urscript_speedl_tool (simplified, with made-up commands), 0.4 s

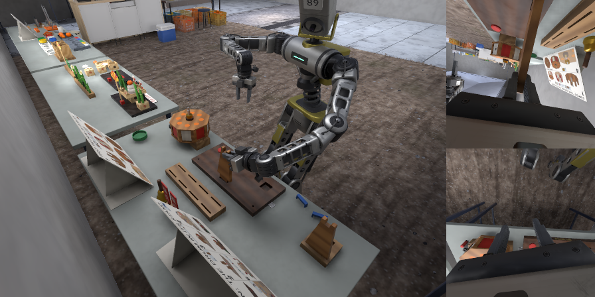R 97 590 1138, 0 100 0, 84 0 -54, 50. L 8 614 718, -60 37 71, -77 0 -64, 14. Base. Camera 800, -1 63 78, 100 1 0

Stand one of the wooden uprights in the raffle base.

right: speedl(in_tool([0.000, 0.000, 0.000, 0.00, 0.00, 0.00]), a=5)
right: rq_move(140)
left: speedl(in_tool([0.005, 0.001, 0.001, 0.00, -0.08, 0.01]), a=5)
left: rq_move(255)
set_base([0.000, 0.000, 0.000])
